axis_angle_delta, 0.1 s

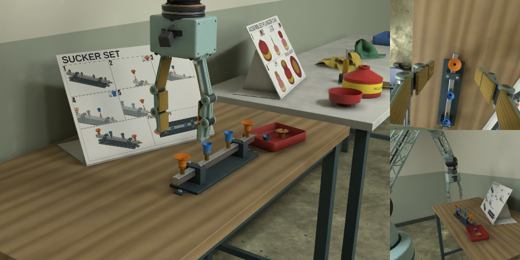R 533 -583 1009, 1 -1 -100, -1 -100 1, 97. Base. Camera 1420 41 1370, -79 -52 -32, -56 83 1

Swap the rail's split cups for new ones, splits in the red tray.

position: 0.0 0.0 3.6; rotation: 0.71 0.71 -0.02 0.4
base: 0.0 0.0 0.0
